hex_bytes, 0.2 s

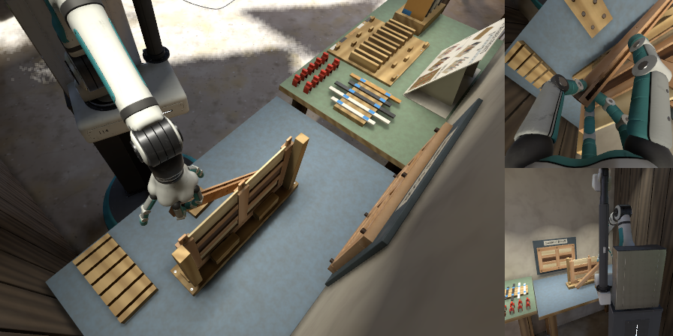R -143 664 306, 1 100 0, 74 -1 -67, 17, tips 0 -19 146, 89 -29 145, 8 13 145, -8 13 145, -89 -29 145. Base. Camera 934, 4 85 53, 100 -5 0

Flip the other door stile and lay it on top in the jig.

7A47FA5E8800800800FCF80080080080080080080E7FC7FA800800800800800800800800800
